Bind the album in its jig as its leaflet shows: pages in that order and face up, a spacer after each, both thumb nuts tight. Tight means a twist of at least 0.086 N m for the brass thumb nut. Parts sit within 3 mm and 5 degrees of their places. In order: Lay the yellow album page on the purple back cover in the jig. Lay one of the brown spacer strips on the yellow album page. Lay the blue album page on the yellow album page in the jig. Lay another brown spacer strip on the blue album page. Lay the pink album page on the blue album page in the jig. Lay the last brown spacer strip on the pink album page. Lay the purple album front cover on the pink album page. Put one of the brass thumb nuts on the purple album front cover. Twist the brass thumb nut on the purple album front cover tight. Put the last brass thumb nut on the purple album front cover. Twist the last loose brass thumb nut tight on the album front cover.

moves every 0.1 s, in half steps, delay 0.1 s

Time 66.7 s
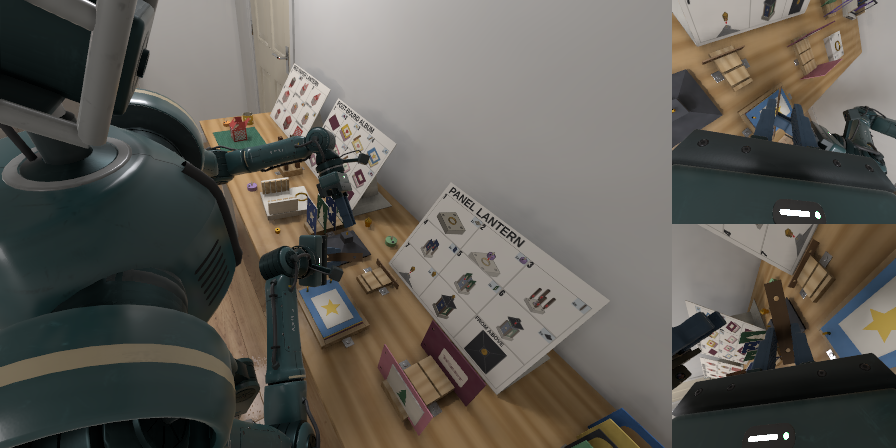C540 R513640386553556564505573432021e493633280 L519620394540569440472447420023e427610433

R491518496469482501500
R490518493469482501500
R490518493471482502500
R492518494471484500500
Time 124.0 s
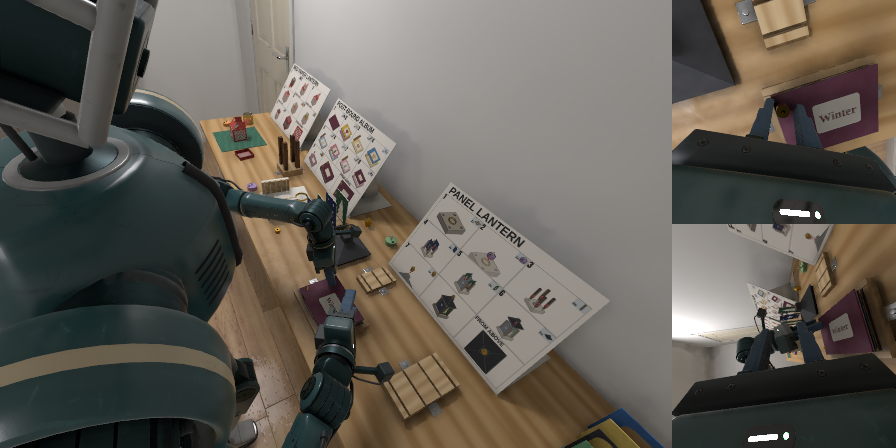C540 R521631348523518596511597479036e473630229 L511662386521598496503496400029e432624418

L497500501501422531500e562470518
L499498502500414515500e536470523
L499500502501410503500e512478521
L500500500503410499500e505488513
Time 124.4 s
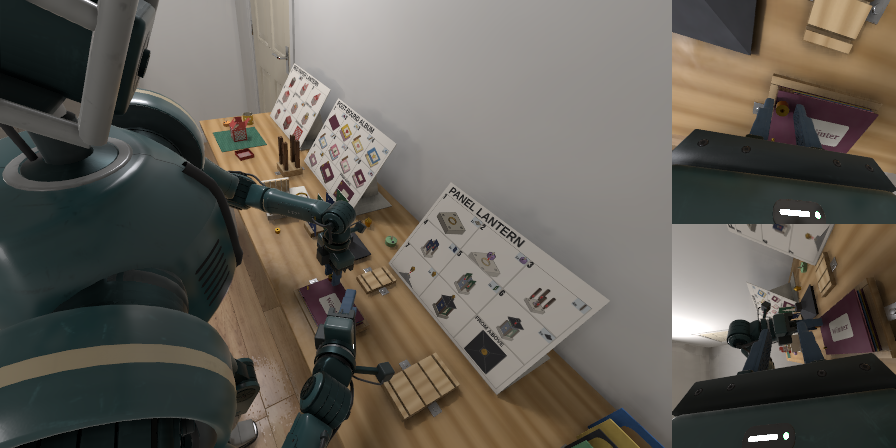C540 R521631348523518596511597479036e473630229 L511662387500600500557500418029e444618421

L500500500500410500500e503492508
L500500500500410500500e498500499
L500500500503410499500e499502497
R500500500 L501500498503410499500e501502498
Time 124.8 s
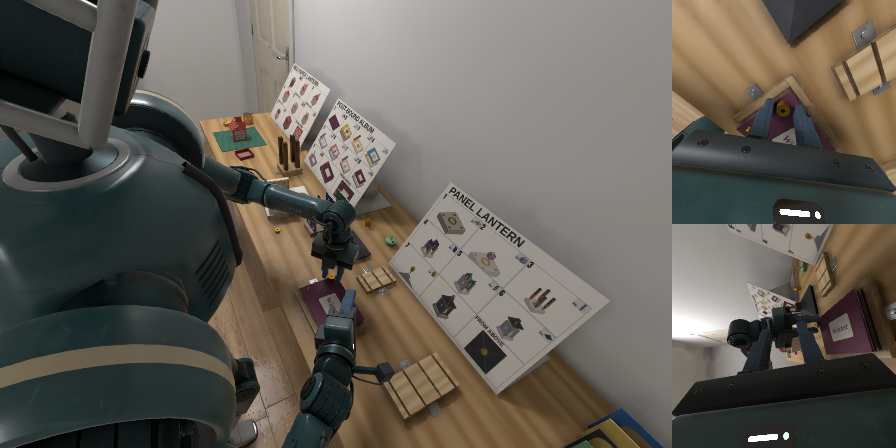C540 R521631348523518596511597479036e473630229 L511662387500600500596500471029e445617423

L500500500500410500500e501498503
L500500500500410500500
L500500500502430501500
L498500499502466501500
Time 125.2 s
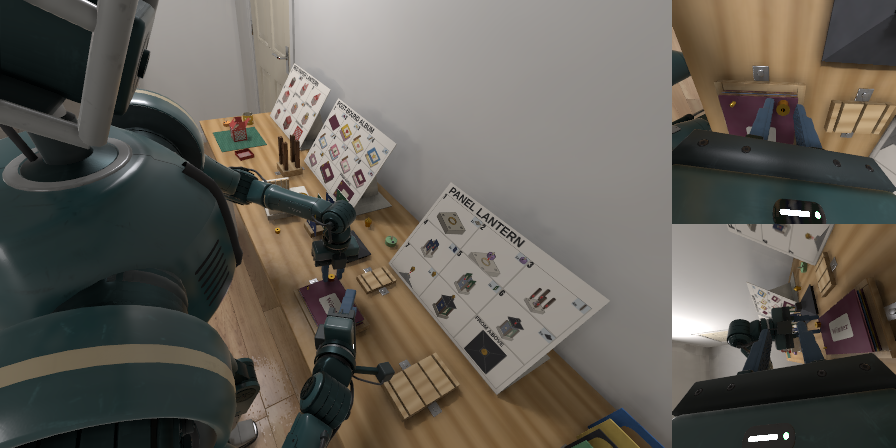C540 R521631348523518596511597479036e473630229 L511662387500600500593500538029e445618422

hold
hold
L500500500500502500480
L498500499498508499500
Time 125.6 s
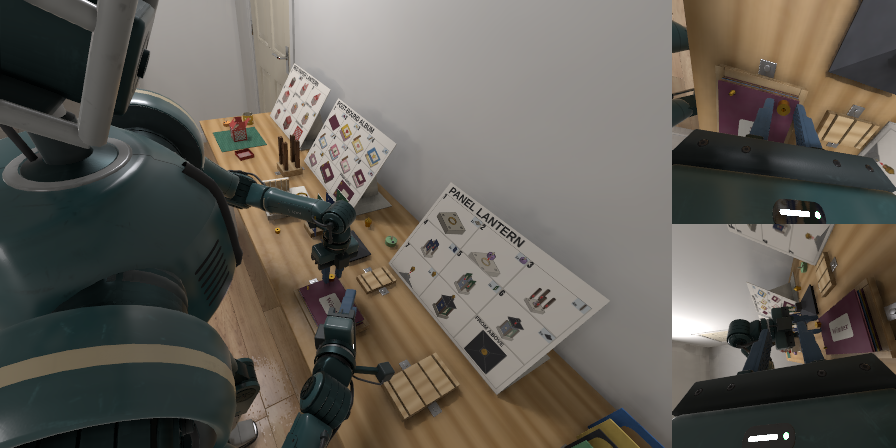C540 R521631348523518596511597479036e473630229 L511662387500600500586500552029e444619421

L498502499498546499500
L500502500500588500500
L500502500499608502500
L500502500497612501500
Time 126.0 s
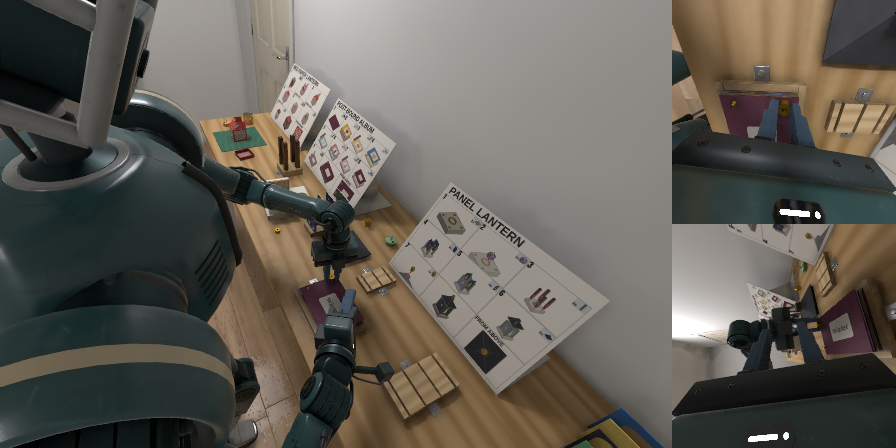C540 R521630348523518596511597479036e473630229 L510662387500600500598500520017e445616423

L499502502497612501500
L501502503497612501500
L502502501498610499500
L502502501498610499500
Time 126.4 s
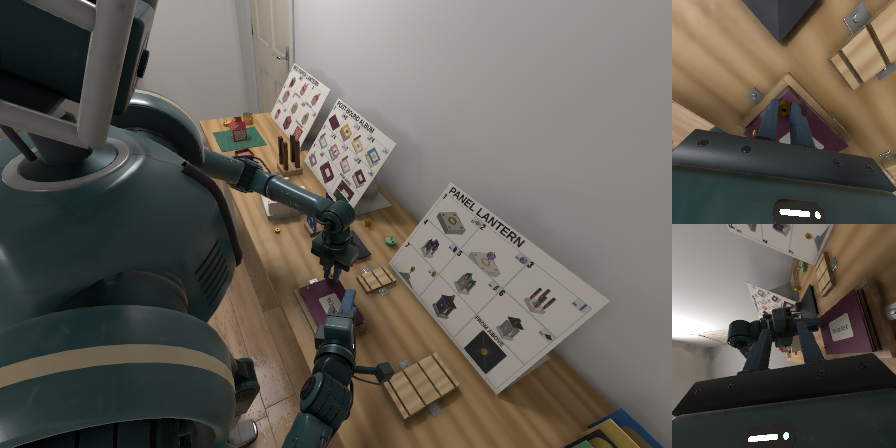C540 R521631348523518596511597479036e473630229 L510662387500600500580500440017e448610429

L502502501498612499500
L502502501498610499500
L502502501500610500500
L502502501499612502500
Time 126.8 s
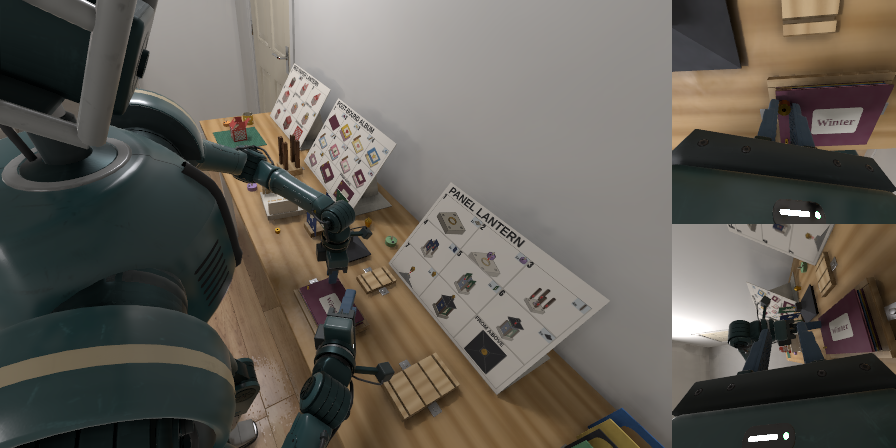C540 R521631348523518596511597479036e473630229 L510662387500600500510500401017e450604432

L502502501497610501500
L502502501497610501500
L500502500498610499500
L500500500498610499500
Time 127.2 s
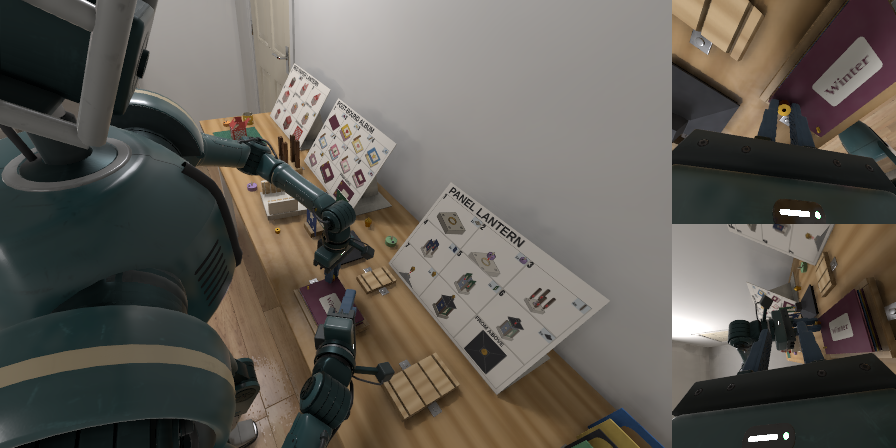C540 R521631348523518596511597479036e473630229 L510662387500600500433500426017e452599434

L501500498497610501500
L501500498497612501500
L500500500497612501500
L500500500499612502500
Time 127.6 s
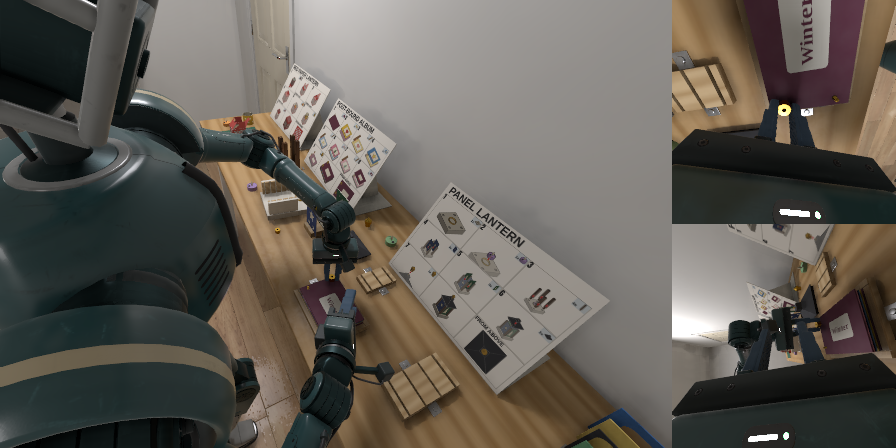C540 R521631348523518596511597479036e473630229 L510662387500600500400500500017e454595436

L500500500499610502500
L500500500499610502500
L500500500498610499500
L500500500498610499500
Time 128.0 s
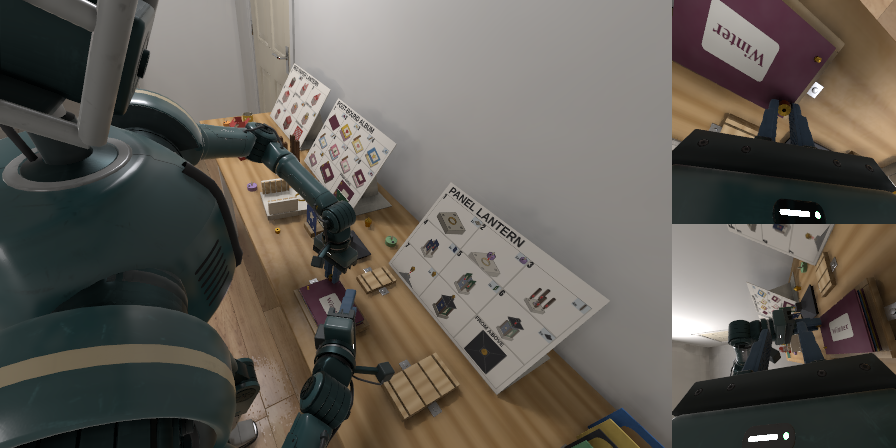C540 R521631348523518596511597479036e473630229 L510662387500600500433500574017e457591437

L500500500499610502500
L500500500499602502515
L499500502500564500508
hold
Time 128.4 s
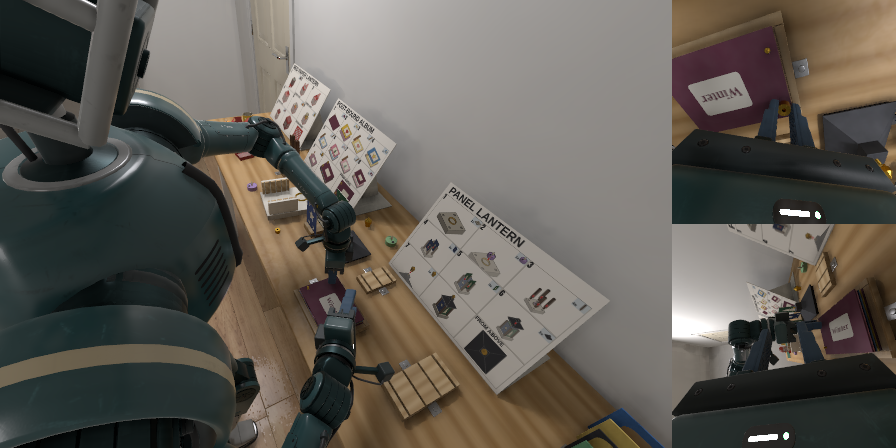C540 R521631348523518596511597479036e473630229 L510662386500600500508500600020e458587437

hold
L502500501500492500500
L503500499500454500500
L500500500500412500500
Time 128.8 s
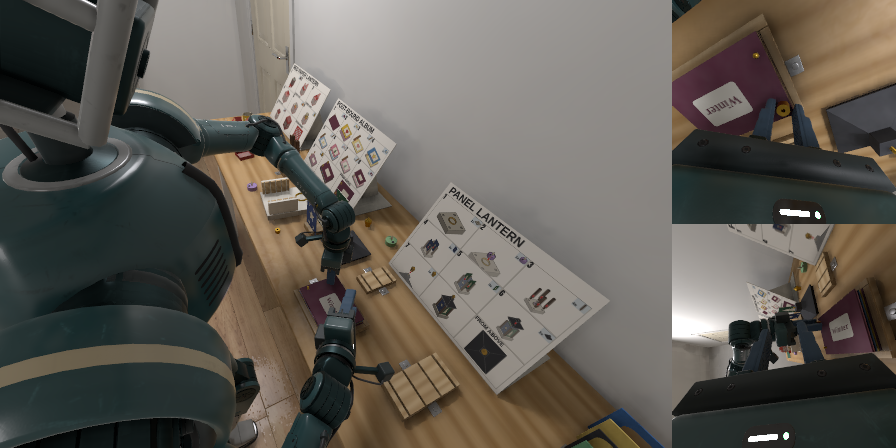C540 R521631348523518596511597479036e473630229 L510662387500600500516500599025e458587437

L498500499502394501500e494510499
L500500500503390499500
L500500500503390499500
L498500499500390500500
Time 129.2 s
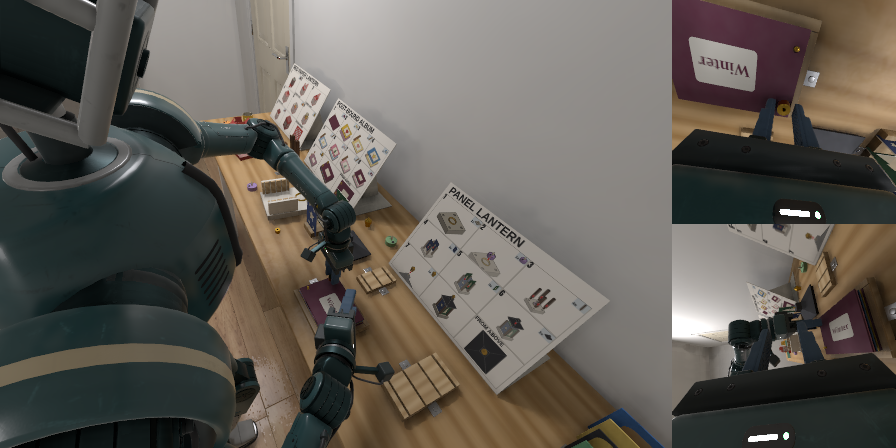C540 R521630348523518596511597479036e473630229 L510662387500600500446500584025e457589437

L500500500501390498500
L500500500503390499500
L500500500502390501500
L500500500500390500500
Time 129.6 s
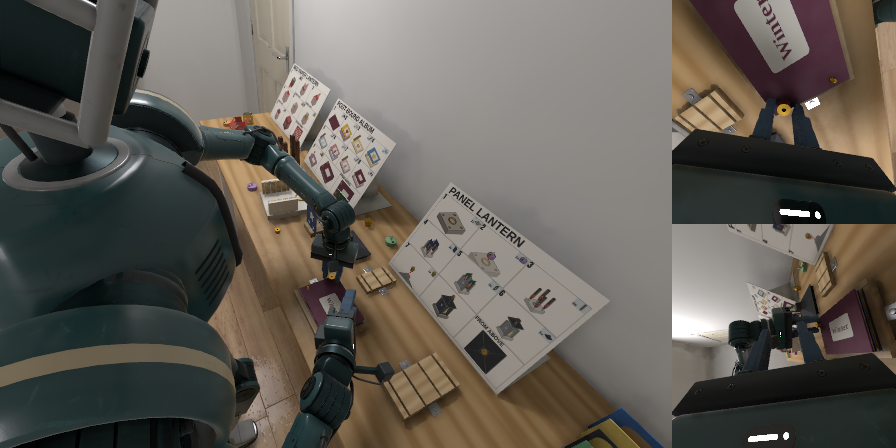C540 R521631348523518596511597479036e473630229 L510662387500600500401500516025e455594436

L500500500501388498500
L500500500503388499500
L501500498502388501500
L498502499502390501500
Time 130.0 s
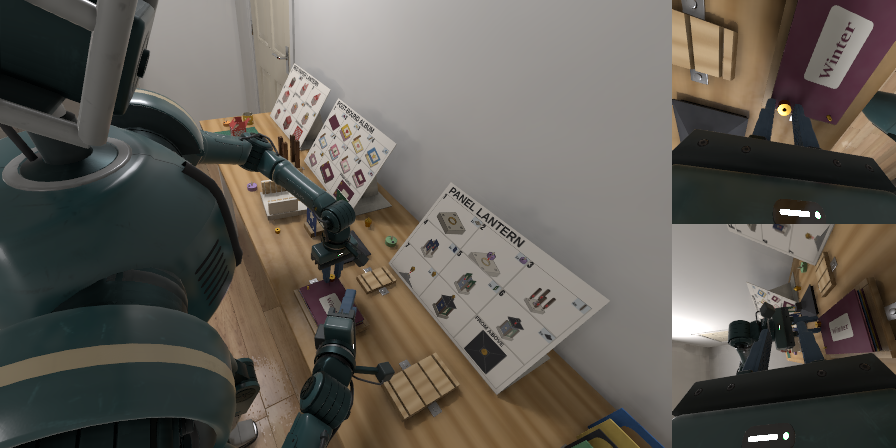C540 R521631348523518596511597479036e473630229 L510662387500600500422500438025e453598435

L500502500503392499500
L500500500503390499500
L500500500503388499500
L500500500503388499500
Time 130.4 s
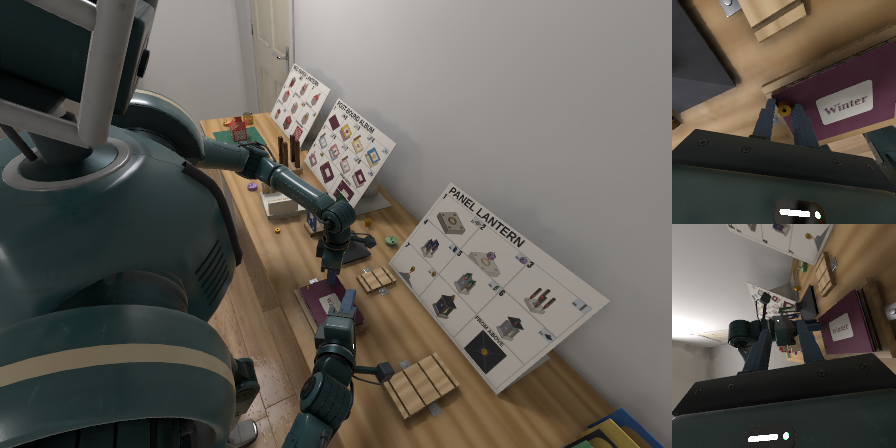C540 R521631348523518596511597479036e473630229 L510662387500600500494500400025e451603432

L498500499500390500500
L499500497501390498500
L500500500503390499500
L500500500502388501500
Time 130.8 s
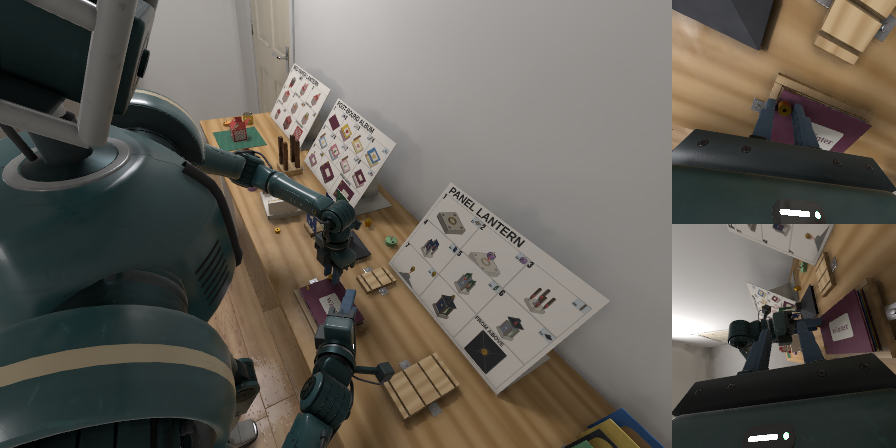C540 R521631348523518596511597479036e473630229 L510662387500600500570500428025e448608430

L500502500502390501500
L500502500502388501500
L500500500503388499500
L501500498503398499500
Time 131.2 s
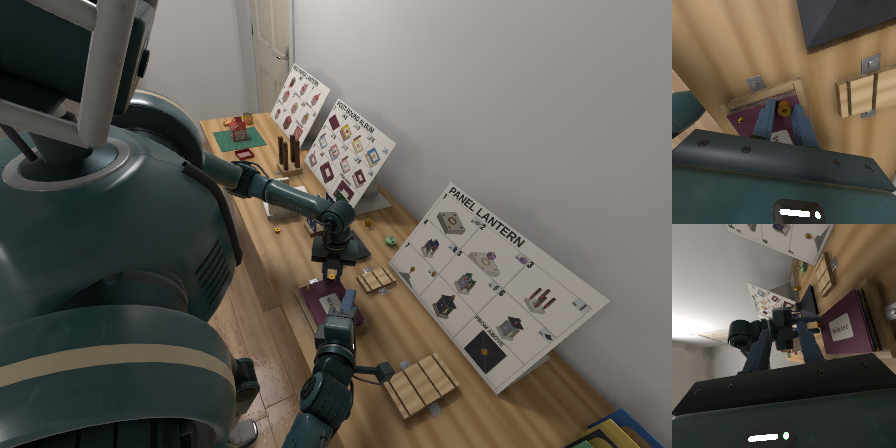C540 R521631348523518596511597479036e473630229 L510662387500600500600500504025e446614425

L500500500502438501500
L500500500500478500500
L500500500500496500500
hold
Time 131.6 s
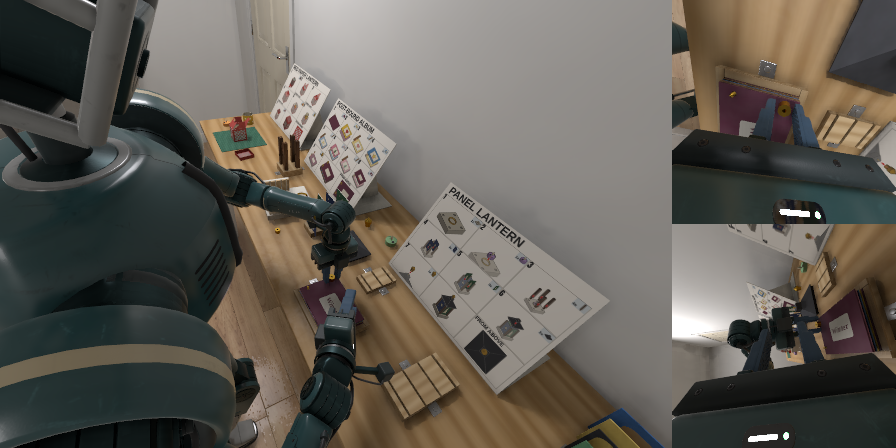C540 R521631348523518596511597479036e473630229 L510662387500600500586500551025e444618422

L500500500500500500484
hold
hold
hold
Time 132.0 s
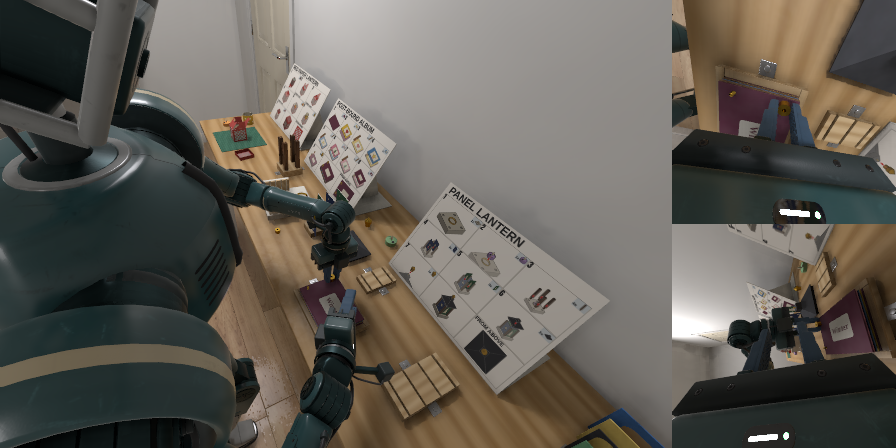C540 R521631348523518596511597479036e473630229 L510662387500600500586500551017e444618421

L499500502500508500500
L499500502500546500500
L500500500500588500500
L500500500497606501500
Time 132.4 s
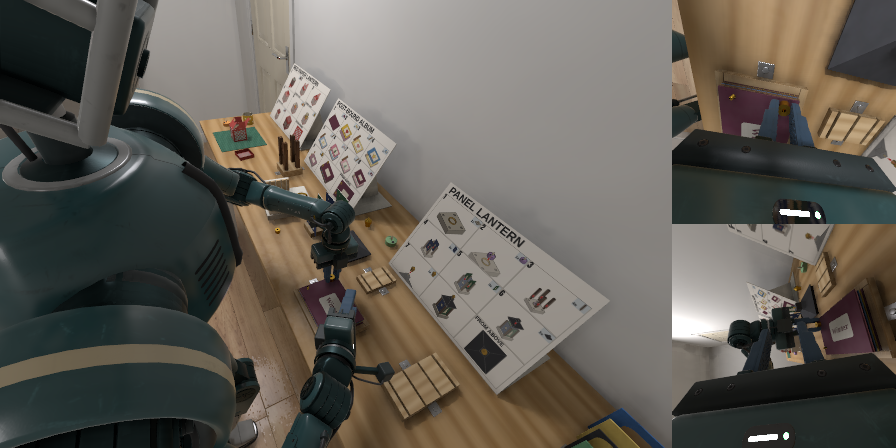C540 R521631348523518596511597479036e473630229 L510662387500600500592500538016e444617423

L500500500497612501500
L500500500497612501500
L500500500497610501500
L500500500497610501500
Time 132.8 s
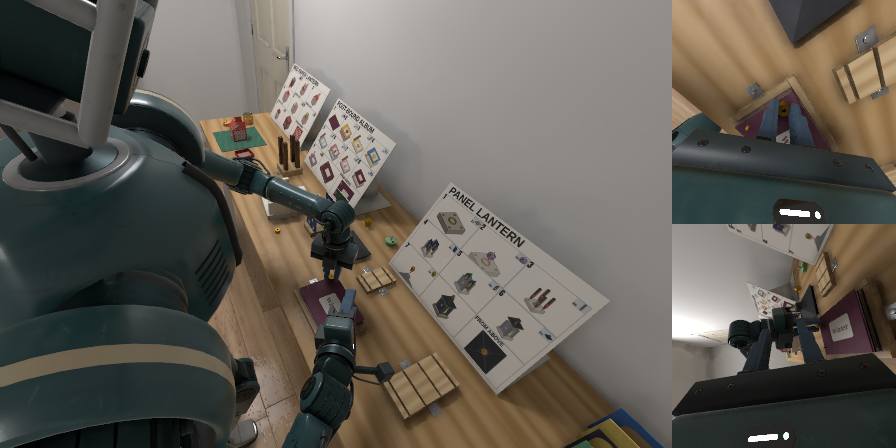C540 R521631348523518596511597479036e473630229 L510662387500600500591500459016e447611428

L502500501498610499500
L502500501498610499500
L502500501498612499500
L500500500497610501500
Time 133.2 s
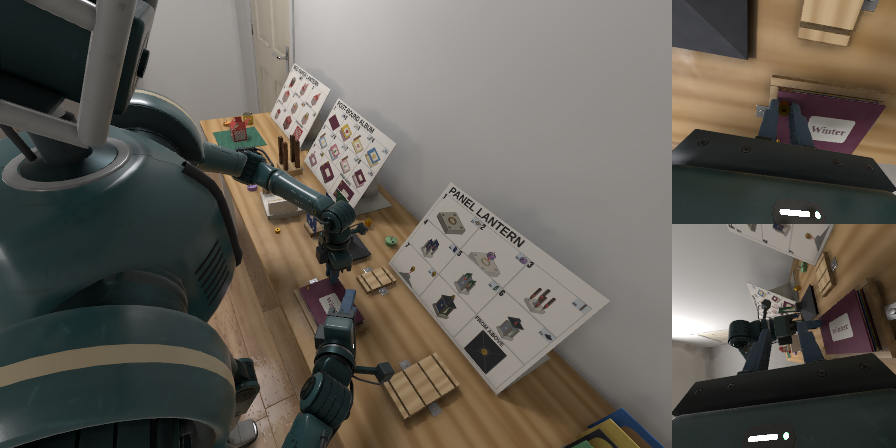C540 R521631348523518596511597479036e473630229 L510662387500600500530500405016e450605431

L500500500497610501500
L500500500497612501500
L500500500498612499500
L500500500498610499500
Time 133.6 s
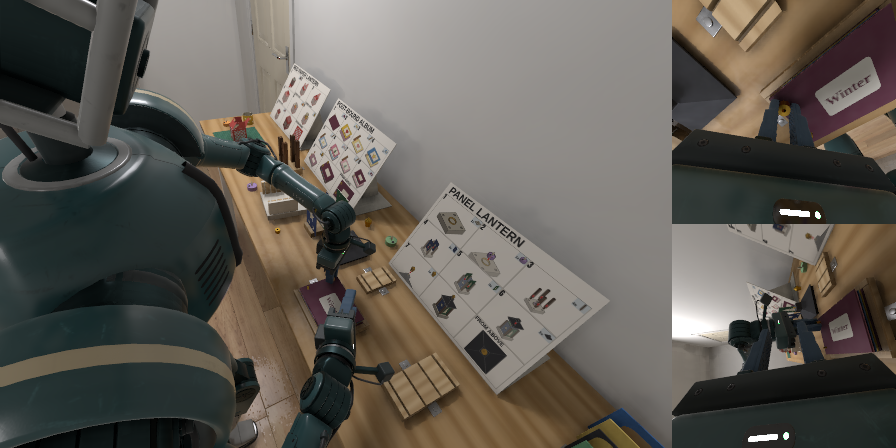C540 R521631348523518596511597479036e473630229 L510662387500600500449500414016e452600434

L500500500497612501500
L500500500497612501500
L500500500499610502500
L500500500499610502500
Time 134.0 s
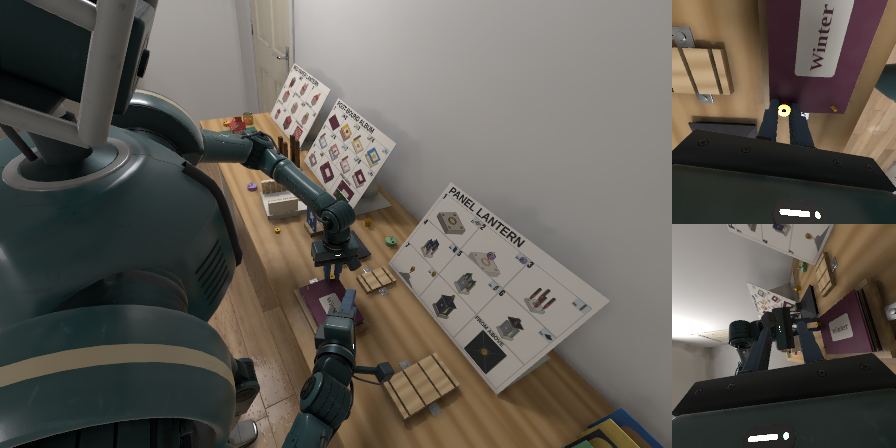C540 R521631348523518596511597479036e473630229 L510662387500600500402500480016e454596436

L502500501497612501500
L502500501497610501500
L502498501500610500500
L502498501500612500500
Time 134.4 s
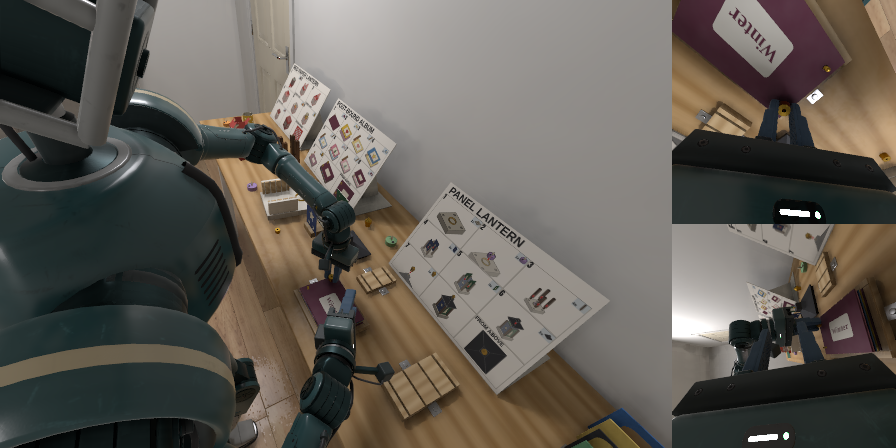C540 R521631348523518596511597479036e473630229 L510663387500600500419500559016e456592437

L502498501499610502500
L502500501498612499500
L500500500498604499515
L502498501500564500509
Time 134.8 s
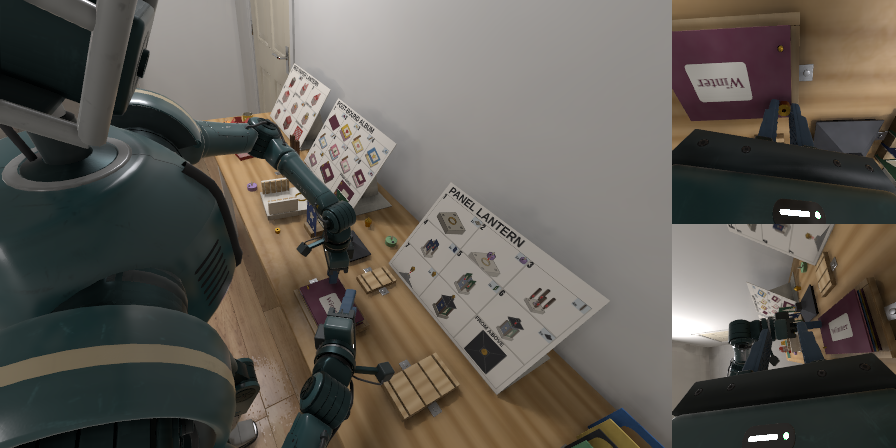C540 R521631348523518596511597479036e473630229 L510663387500600500489500599016e458588437

L500500500500524500500
hold
L497500501500492500500
L500500500500452500500
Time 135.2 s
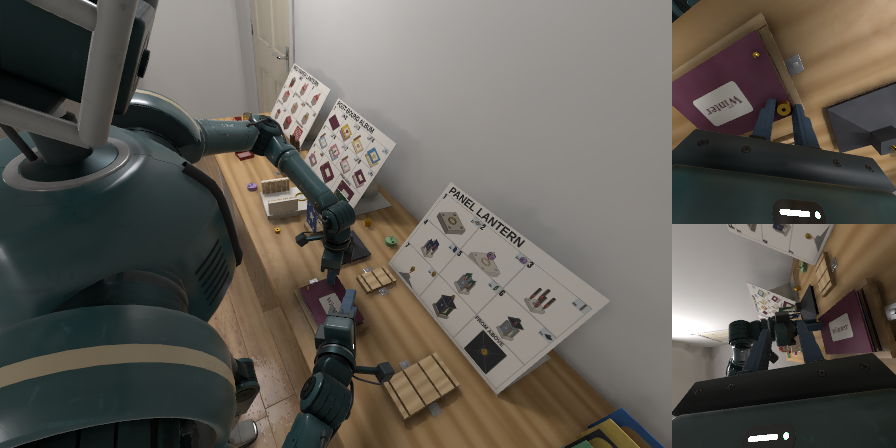C540 R521631348523518596511597479036e473630229 L510662387500600500518500598025e459586437

L500500500500412500500
L500500500502392501500
L500500500502388501500e495512497
L500502500502390501500
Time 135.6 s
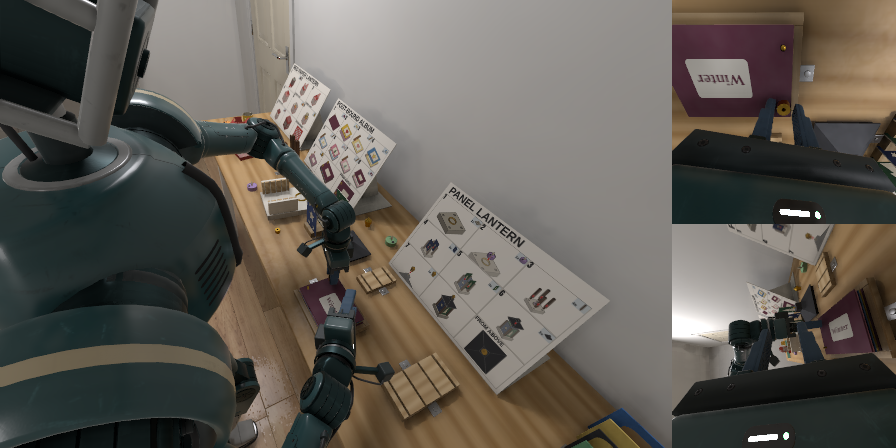C540 R521631348523518596511597479036e473630229 L510662387500600500464500593025e457589437

L500500500503390499500
L498500499501388498500
L500500500501388498500
L500500500502388501500
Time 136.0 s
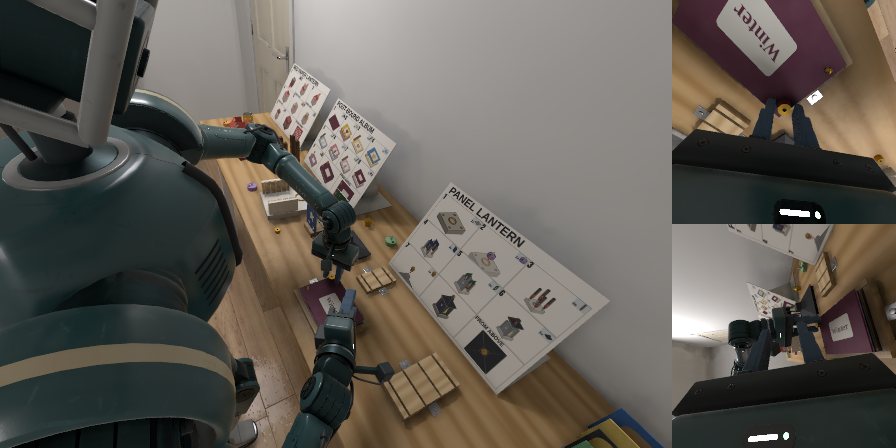C540 R521631348523518596511597479036e473630229 L510662387500600500407500536025e456592436

L500500500502390501500
L500500500501390498500
L498502499503390499500
L498502499503388499500
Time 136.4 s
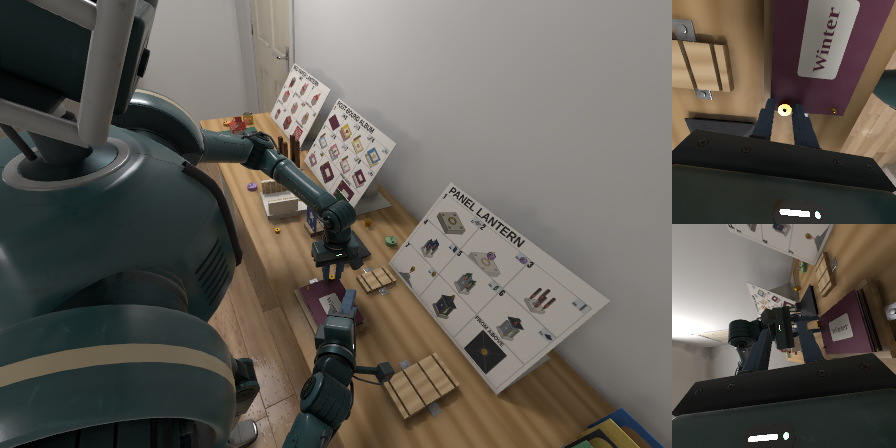C540 R521631348523518596511597479036e473630229 L510662387500600500411500455025e453597435

L500500500503390499500
L500500500501390498500
L500500500500390500500
L501500498502390501500
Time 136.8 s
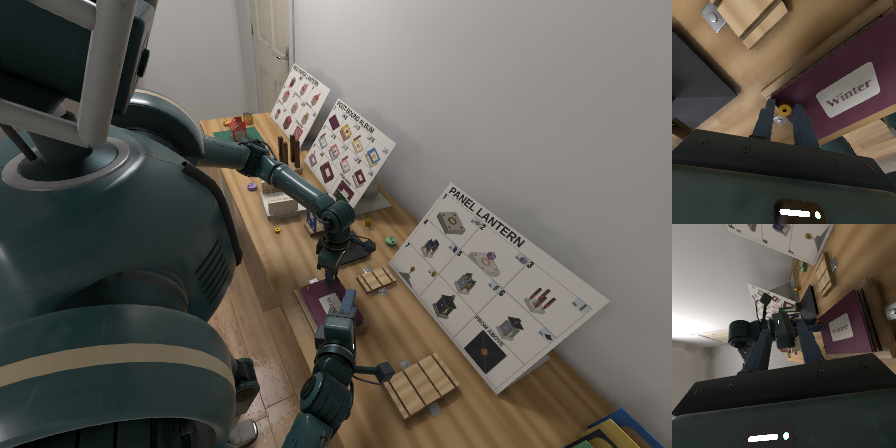C540 R521631348523518596511597479036e473630229 L510662387500600500473500404025e451602433

L500500500502390501500
L498500499503388499500
L500500500503388499500
L501502498502390501500
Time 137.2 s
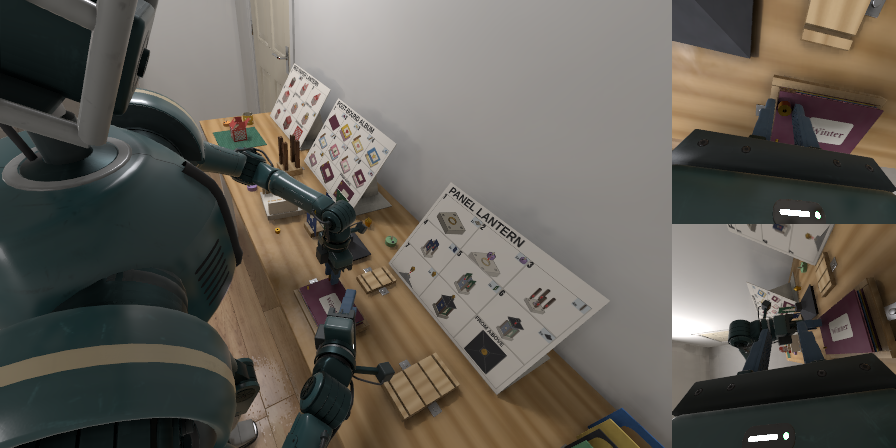C540 R521631348523518596511597479036e473630229 L510662387500600500554500416025e449607430

L500502500502390501500
L500500500503390499500
L500500500503390499500
L500500500503390499500
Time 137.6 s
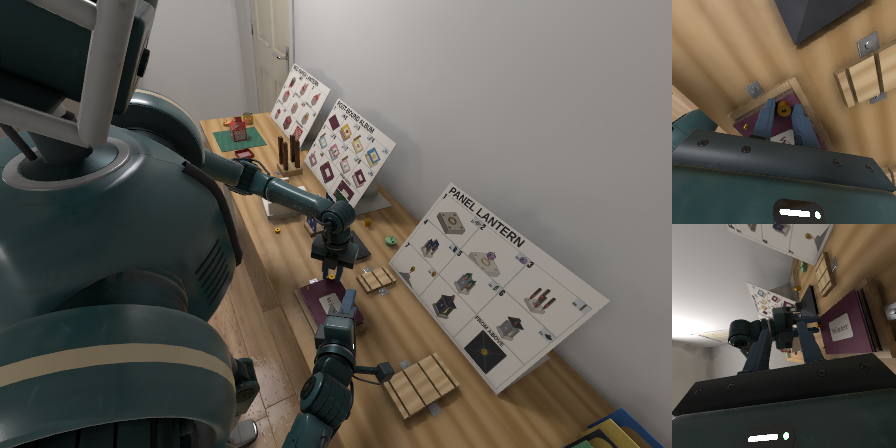C540 R521631348523518596511597479036e473630229 L510662387500600500599500483025e446613426

L498500499502396501500
L498500499500434500500
hold
hold
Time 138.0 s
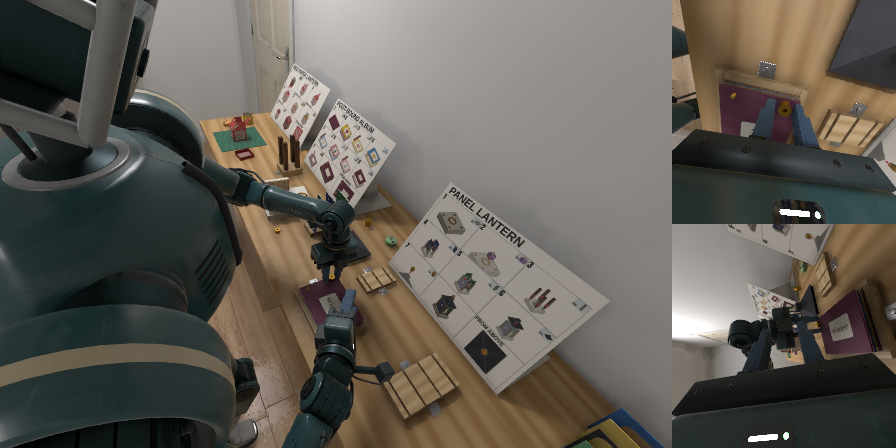C540 R521631348523518596511597479036e473630229 L510662387500600500586500550025e444618422

hold
L500500500502500501484
hold
L500500500500500500500
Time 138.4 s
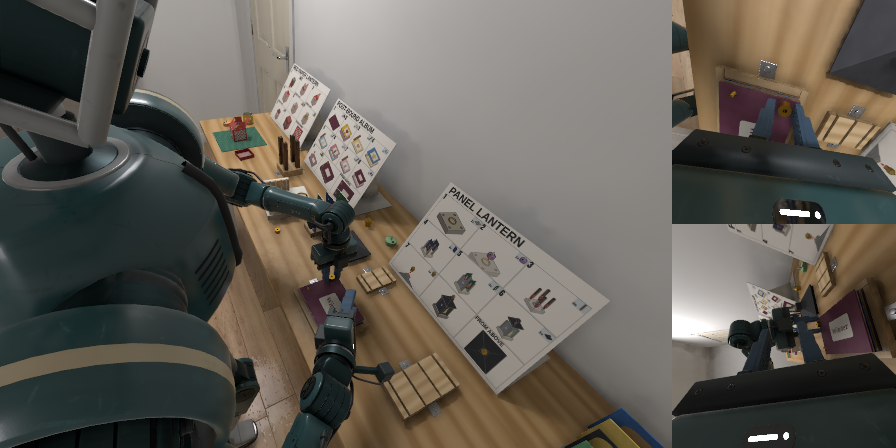C540 R521631348523518596511597479036e473630229 L510662387500600500586500551021e444618422

hold
hold
hold
L500500500500526500500
L500500500498570499500
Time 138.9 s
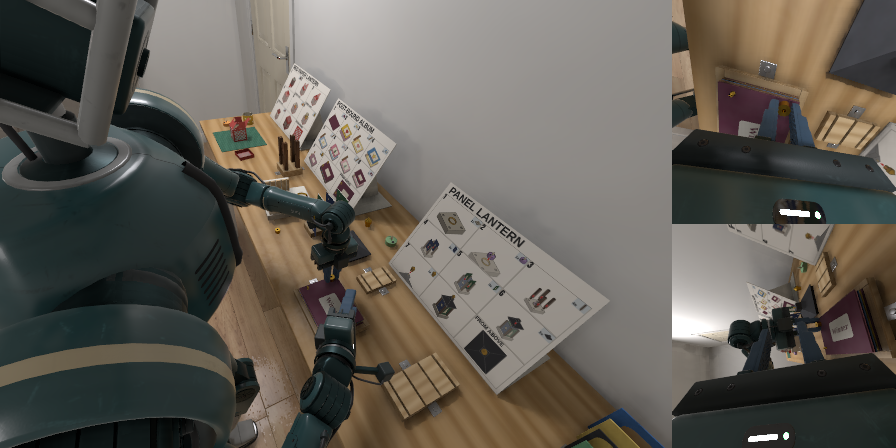C540 R521631348523518596511597479036e473630229 L510662387500600500586500551017e444618422

L500500500497600501500
L502500501497610501500
L502500501497612501500
L500500500500610500500
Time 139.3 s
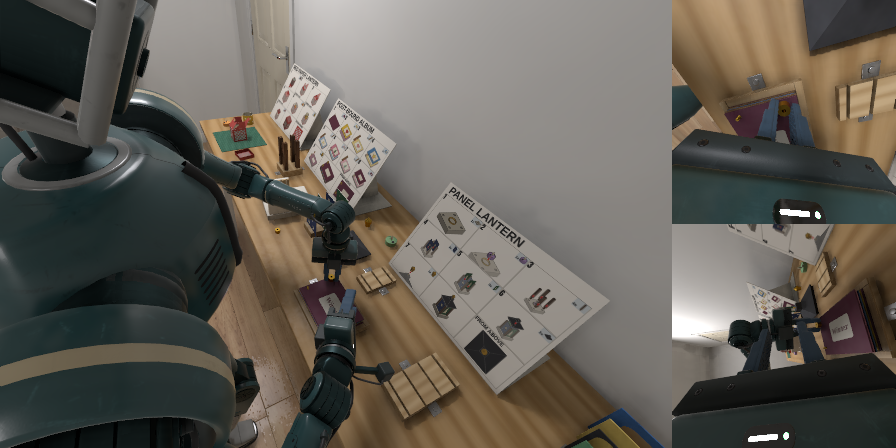C540 R521631348523518596511597479036e473630229 L510662387500600500599500489017e446613426

L500500500500610500500
L500500500497612501500
L500500500497610501500
L500500500498610499500
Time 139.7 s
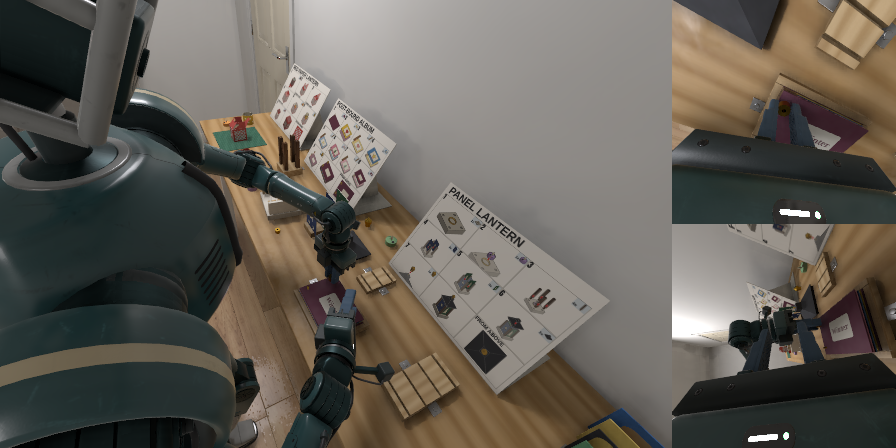C540 R521631348523518596511597479036e473630229 L510663387500600500558500418017e449607430

L500500500498612499500
L500500500497612501500
L500500500497610501500
L500500500497610501500
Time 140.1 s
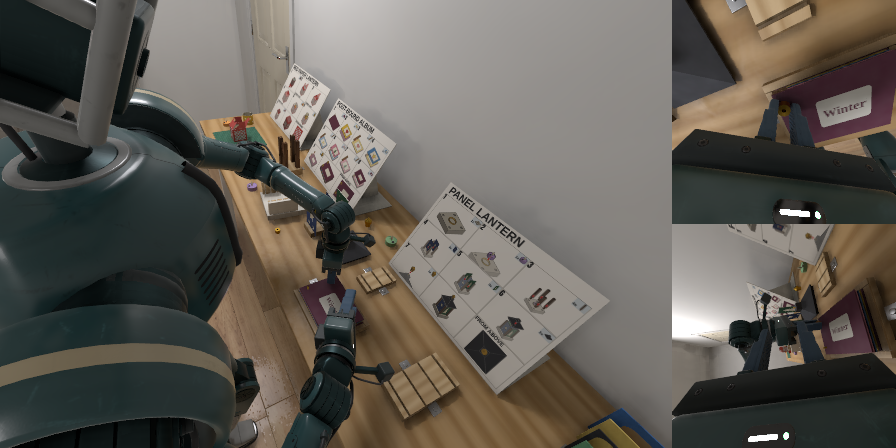C540 R521631348523518596511597479036e473630229 L510663387500600500479500402017e451602433

L500500500497612501500
L500500500499610502500
L502500501500612500500
L502500501497610501500
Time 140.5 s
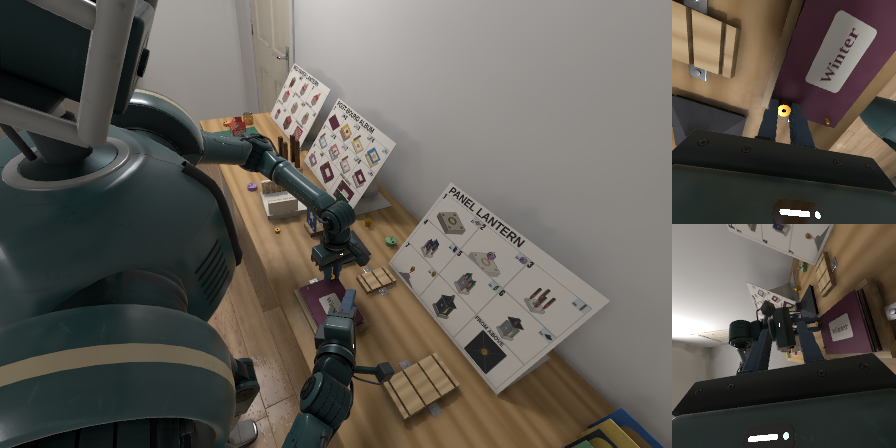C540 R521631348523518596511597479036e473630229 L510663387500600500413500450017e453597435

L502500501497610501500
L500500500498610499500
L500500500498610499500
L502498501499610502500
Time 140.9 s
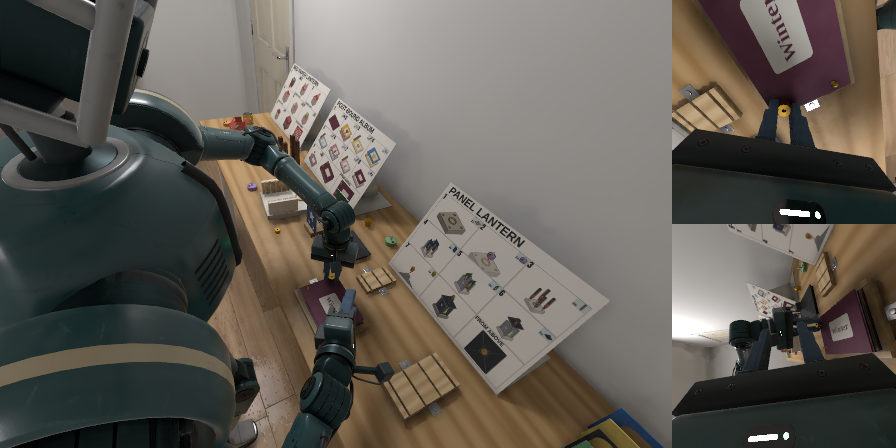C540 R521631348523518596511597479036e473630229 L510663387500600500405500531017e455593436

L502498501499612502500
L502498501500612500500
L502500501498612499500
L502498501498612499500
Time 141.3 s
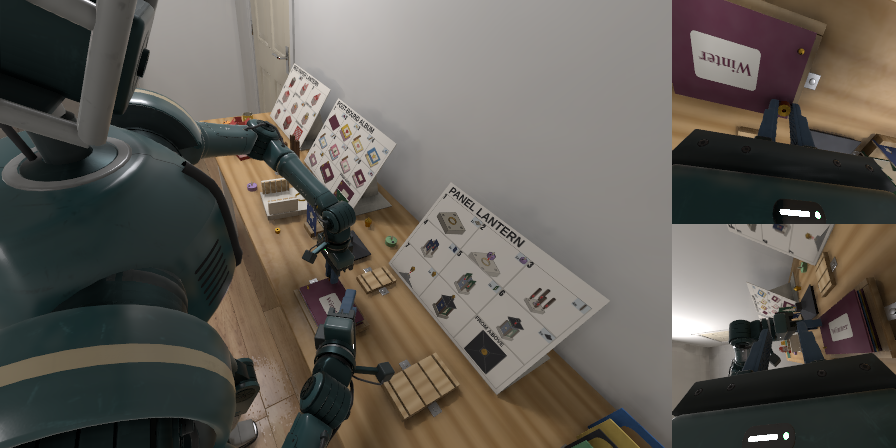C540 R521631348523518596511597479036e473630229 L510663387500600500459500591017e457589437

L502498501500586500514
L502498501500542500508
hold
hold
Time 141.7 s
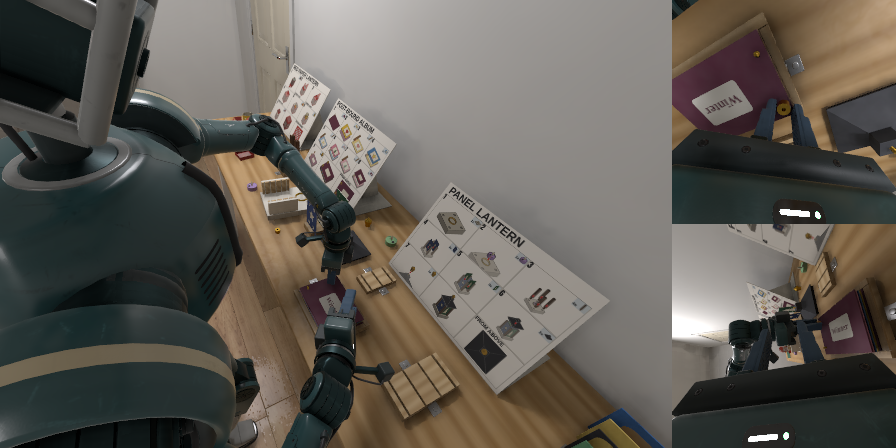C540 R521631348523518596511597479036e473630229 L511662387500600500518500598025e459586437

L498502499500474500500
L498502499500430500500
L500500500502400501500e496508500
L499500502502390501500
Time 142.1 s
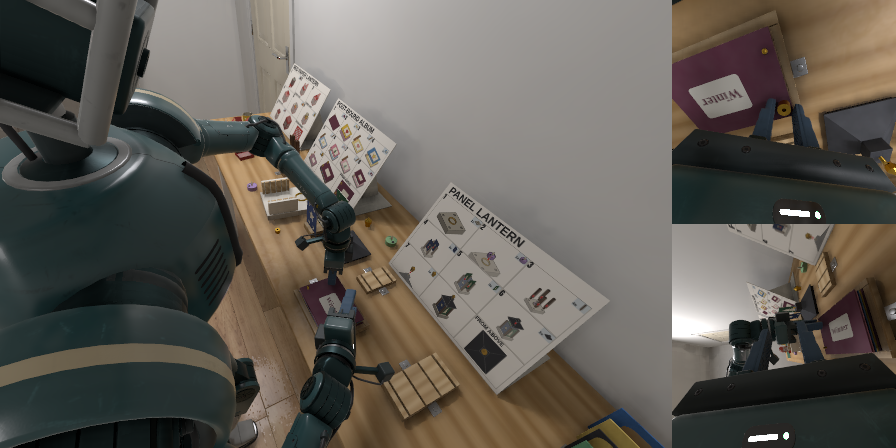C540 R521631348523518596511597479036e473630229 L510663387500600500495500600025e458587437

L500500500503388499500
L498500499503388499500
L500500500501388498500
L500500500501390498500
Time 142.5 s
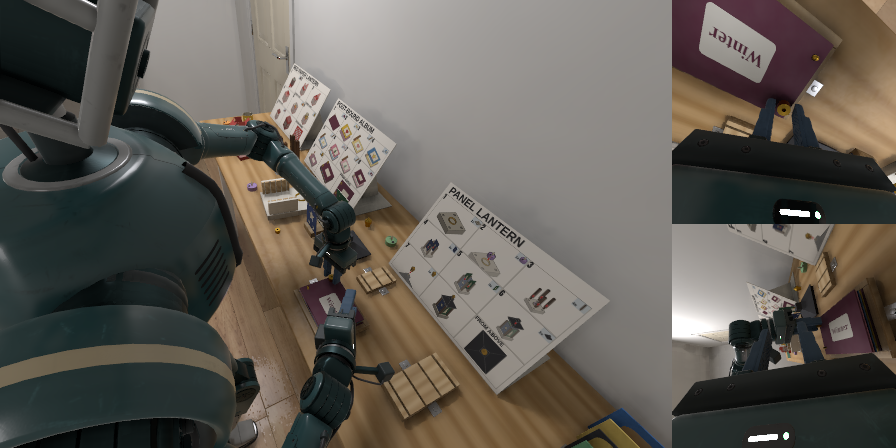C540 R521631348523518596511597479036e473630229 L510663387500600500422500563025e457590437

L500502500500390500500
L500502500500388500500
L500500500502390501500
L500500500503390499500
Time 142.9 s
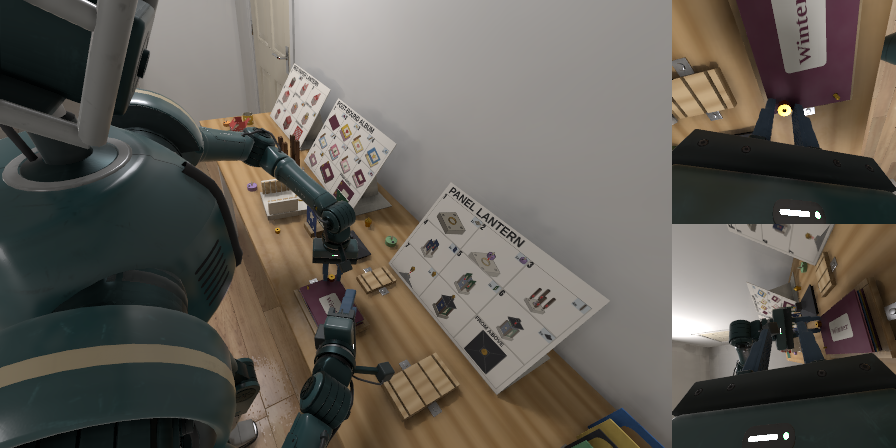C540 R521631348523518596511597479036e473630229 L510663387500600500401500485025e454595436

L500500500503388499500
L498500499502390501500
L498500499502390501500
L501500498503390499500
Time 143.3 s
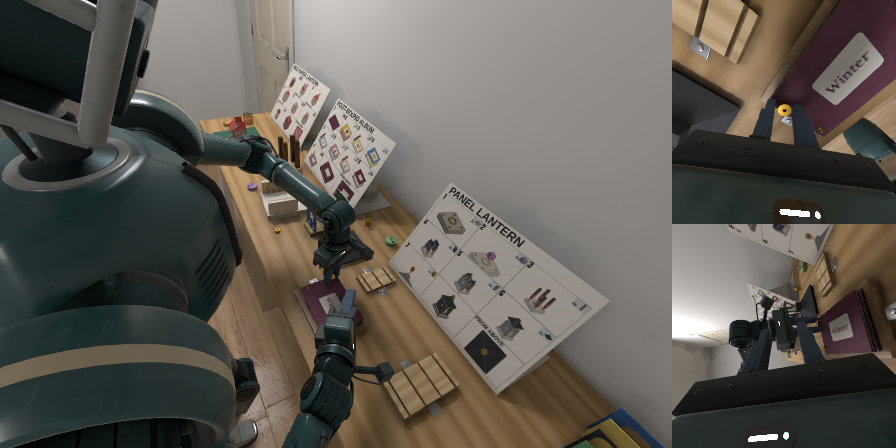C540 R521631348523518596511597479036e473630229 L510663387500600500445500416025e452599434

L501500498503390499500
L500500500501388498500
L499502502501388498500
L498502499502390501500
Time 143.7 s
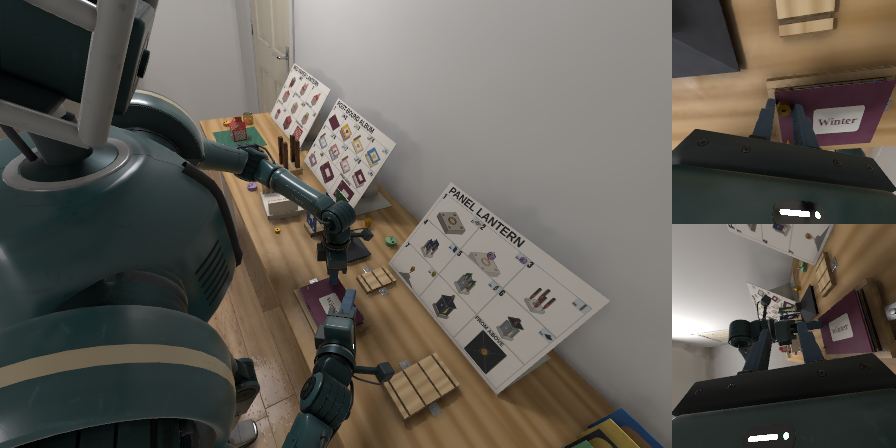C540 R521631348523518596511597479036e473630229 L511662387500600500526500403025e450604432

L501500498502392501500
L500500500503390499500
L500500500503390499500
L500500500502390501500
